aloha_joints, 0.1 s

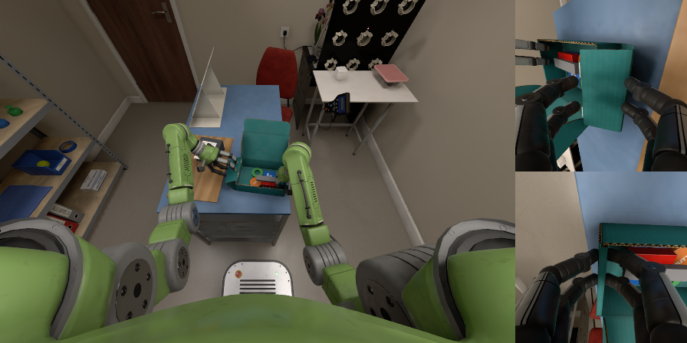R joints -12 -19 52 83 47 -135 -25, 475 -125 903, 17 -1 -98, 7 100 0, 2, tips 18 -7 145, 18 11 146, -18 9 145, -18 -10 145. L joints 12 16 24 68 113 -157 -24, 531 128 936, -10 -67 -74, 10 73 -67, 55, tips 19 36 147, 18 -36 147, -18 -36 146, -18 36 147. Torso joints 745. Base. Head 0 57. Camera 102 1 1578, 54 0 -84, 0 -100 0
[0.202, 0.275, 0.426, 1.179, 1.972, -2.745, -0.413, 0.44, 0.019, 0.036, 0.147, 0.018, -0.036, 0.147, -0.018, -0.036, 0.146, -0.018, 0.036, 0.147, -0.211, -0.329, 0.905, 1.443, 0.826, -2.348, -0.435, 0.02, 0.018, -0.007, 0.145, 0.018, 0.011, 0.146, -0.018, 0.009, 0.145, -0.018, -0.010, 0.145, 0.745, 0.000, 0.000, 0.000, 0.002, 0.998]

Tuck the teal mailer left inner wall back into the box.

[0.190, 0.279, 0.392, 1.200, 1.930, -2.702, -0.450, 0.44, 0.019, 0.036, 0.147, 0.018, -0.036, 0.147, -0.018, -0.036, 0.146, -0.018, 0.036, 0.147, -0.211, -0.326, 0.898, 1.443, 0.823, -2.340, -0.446, 0.00, 0.018, 0.023, 0.124, 0.019, -0.033, 0.114, -0.017, -0.031, 0.115, -0.017, 0.032, 0.115, 0.745, 0.000, 0.000, 0.000, 0.001, 0.998]
